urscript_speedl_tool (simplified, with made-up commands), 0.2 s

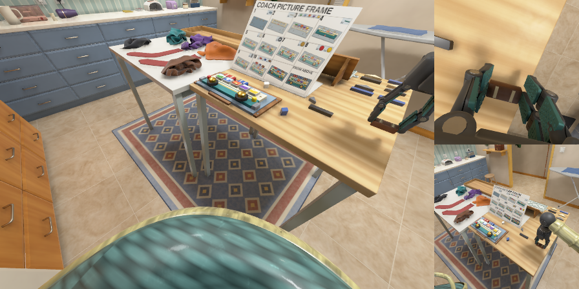R 471 242 315, 0 100 0, 70 0 -71, 53. Base. Camera 1134, 0 74 67, 100 0 0

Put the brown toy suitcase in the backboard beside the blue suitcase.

speedl(in_tool([-0.015, -0.215, -0.065, 0.00, 0.00, 0.00]), a=5)
rq_move(157)
set_base([0.000, 0.000, 0.00])
